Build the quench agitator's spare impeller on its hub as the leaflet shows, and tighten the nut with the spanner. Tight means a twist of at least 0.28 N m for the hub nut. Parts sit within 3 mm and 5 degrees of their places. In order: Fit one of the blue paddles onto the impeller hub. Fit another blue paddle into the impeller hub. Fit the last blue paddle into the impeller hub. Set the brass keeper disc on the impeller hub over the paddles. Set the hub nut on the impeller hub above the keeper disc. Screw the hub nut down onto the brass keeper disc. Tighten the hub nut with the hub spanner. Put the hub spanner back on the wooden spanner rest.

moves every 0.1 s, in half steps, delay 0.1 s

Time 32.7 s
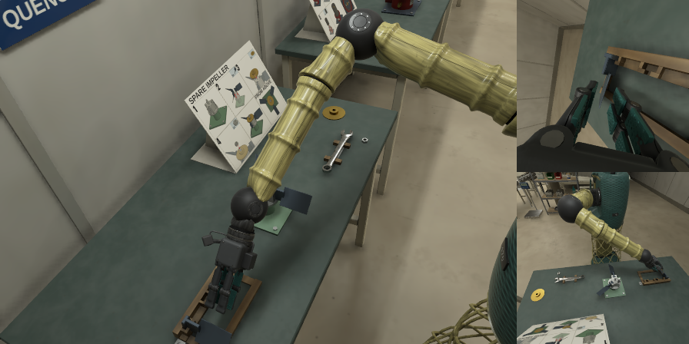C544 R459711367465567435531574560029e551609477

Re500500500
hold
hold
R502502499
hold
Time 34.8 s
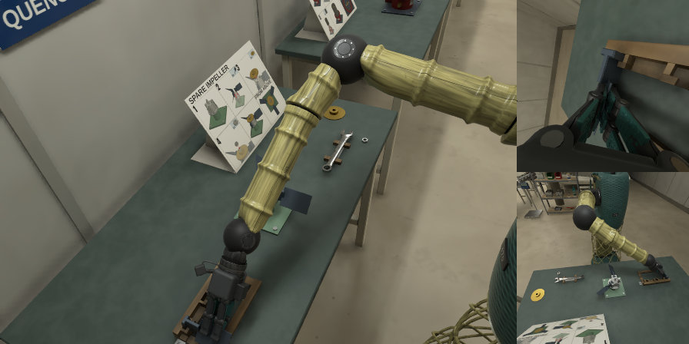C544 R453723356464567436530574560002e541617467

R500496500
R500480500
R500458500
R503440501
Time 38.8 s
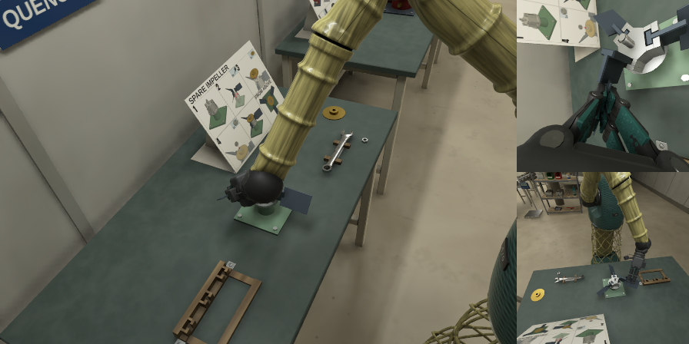C544 R468693438463571560537571440003e554557437

hold
hold
R500496500
R500496500
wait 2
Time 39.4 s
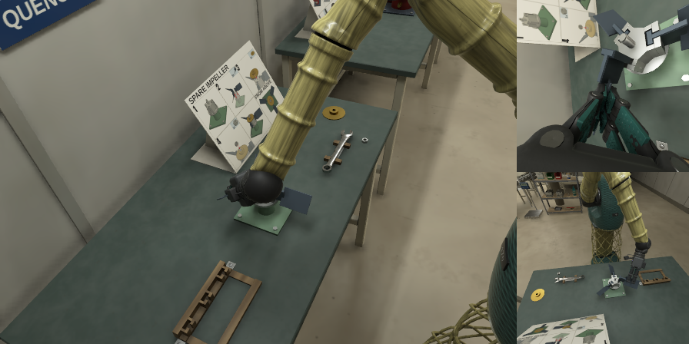C544 R467693439463571560537571440003e554557437

R502500499
R500504500
R498508501503498501500
R498510501
R500510500
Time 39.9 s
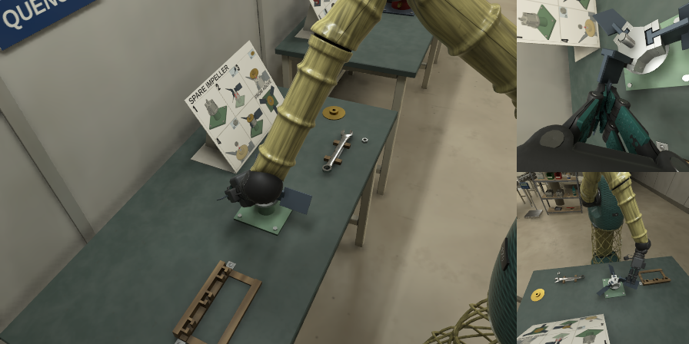C544 R467694439462570560537571440003e553558437

R502508499
R502508499
R502508499
R500508500
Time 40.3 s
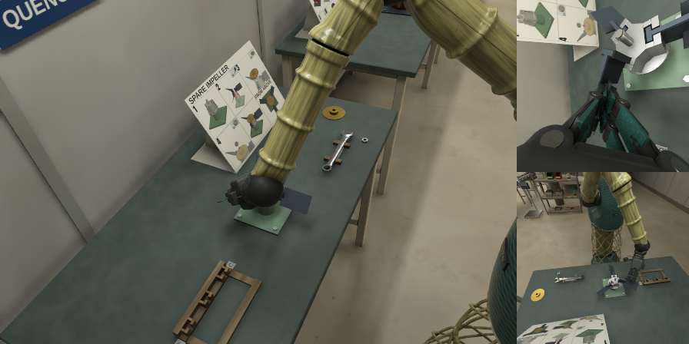C544 R467697439462570560537571441003e552560436

R500508500
R502510499
R502510499
R502510499
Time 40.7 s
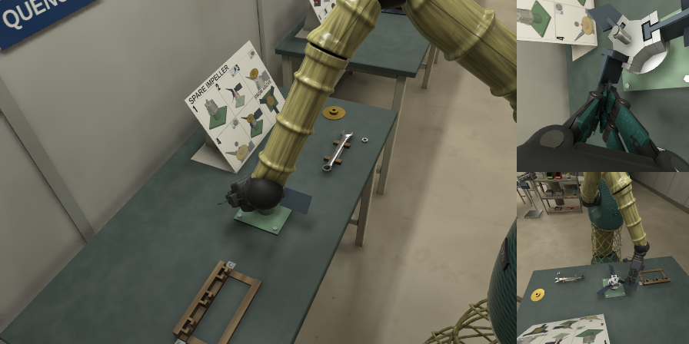C544 R467699439462570560537571441003e550561436

R501510497
R501510497
R500508500
R500508500
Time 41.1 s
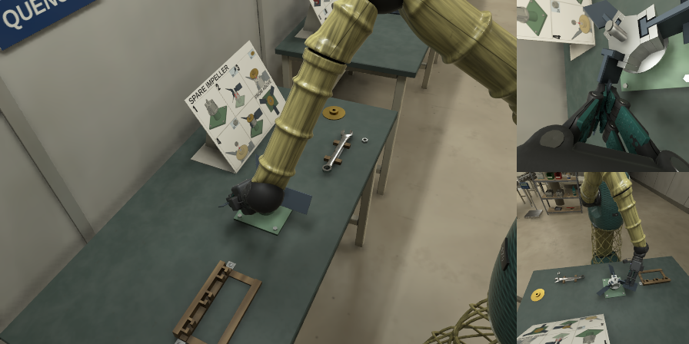C544 R467701439462570561537571441003e549563436

R500508500
R502508499
R502508499
R502510499
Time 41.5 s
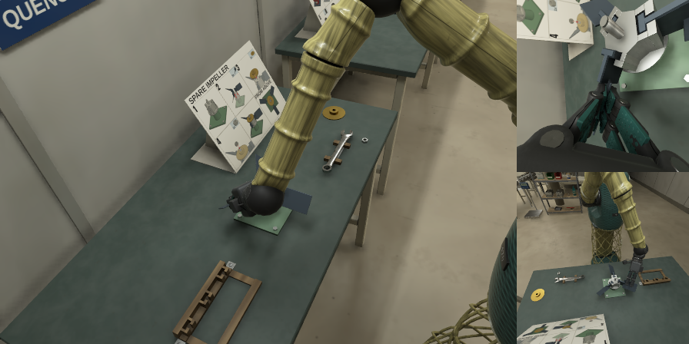C544 R467704439462570560537571441003e548564436

R500510500
R500510500
R502508499
R502506499
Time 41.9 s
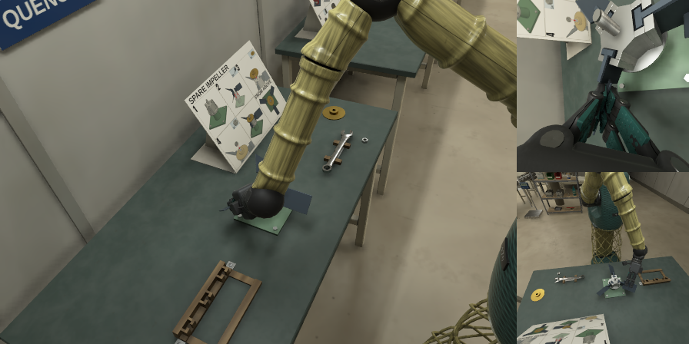C544 R467706439462570560537571441003e547566436

hold
hold
R500500500500500500516
hold
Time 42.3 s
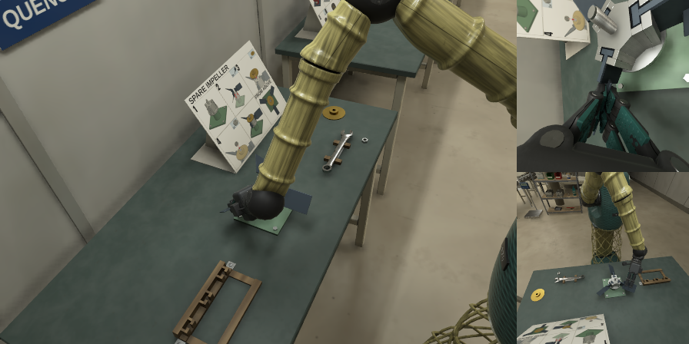C544 R467707439462570561537571441003e547566436

hold
hold
R501496497500500500504
R508484487
